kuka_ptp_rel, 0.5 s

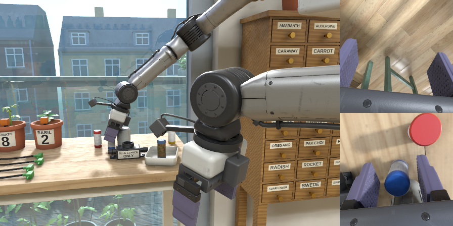R joints 19 65 -54 61 76 -29 -170, 422 -652 52, 37 -11 -92, -27 -96 0, 52. L joints 44 19 -78 90 -129 73 -3, 446 5 112, 2 -20 -98, -94 -33 5, 94. Torso joints 590. Base. Camera 680 338 331, -45 -87 -19, -89 46 -1

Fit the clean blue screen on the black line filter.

R: PTP_REL {A1 0.01, A2 -0.05, A3 -0.01, A4 0.00, A5 -0.04, A6 0.01, A7 0.02}
R: GRIP(23.7)
L: PTP_REL {A1 0.00, A2 0.05, A3 0.00, A4 0.04, A5 0.01, A6 0.01, A7 -0.01}
